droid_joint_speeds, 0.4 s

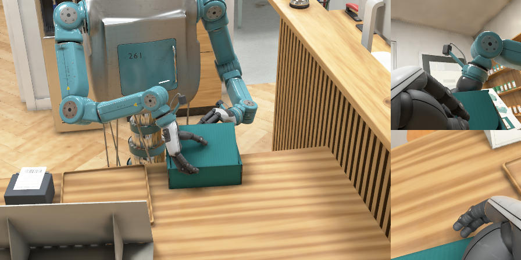R joints 40 7 -53 100 18 -80 122, 489 74 906, 11 79 -60, 67 -50 -55, 79, tips 17 0 124, 21 94 125, 4 94 126. L joints -12 17 -2 107 119 -51 -73, 368 106 919, 24 -88 -40, -57 21 -80, 0, tips 15 -43 124, 22 -53 125, 4 -50 125. Torso joints 329. Base. Camera 1937 -327 1913, -83 22 -52, 27 96 -1

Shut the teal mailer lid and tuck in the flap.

[0.00, 0.00, -0.01, 0.01, -0.02, -0.01, 0.00, 0.16, -0.005, -0.003, 0.001, 0.000, 0.000, 0.000, 0.000, 0.000, 0.000, 0.00, 0.00, 0.00, -0.01, 0.00, 0.00, 0.00, 1.00, 0.000, 0.000, 0.000, 0.000, 0.000, 0.000, 0.000, 0.000, 0.000, 0.000, 0.000, 0.000, 0.000]
